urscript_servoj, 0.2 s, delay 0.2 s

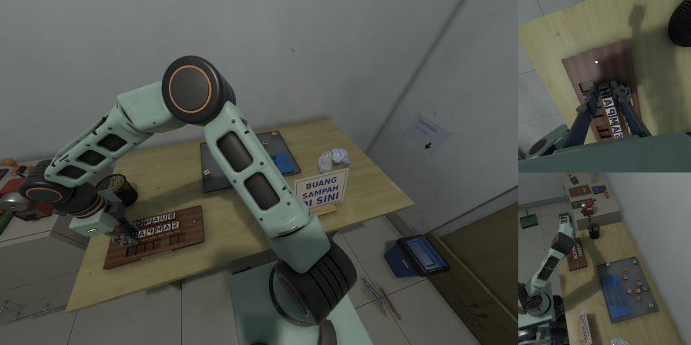R joints -20 48 57 94 -44 62 0, 309 448 53, 0 1 -100, 100 0 0, 29. Torso joints 220. Base. Camera -5 114 603, 63 -18 -76, -28 -96 0
servoj([-0.3529, 0.8414, 0.9892, 1.6433, -0.7751, 1.0902, -0.0010])
rq_move(202)
set_torso([0.220])
set_base([0.000, 0.000, 0.0000])

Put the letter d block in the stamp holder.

servoj([-0.3445, 0.8259, 1.0012, 1.6356, -0.7599, 1.1098, -0.0160])
rq_move(203)
set_base([0.000, 0.000, -0.0001])
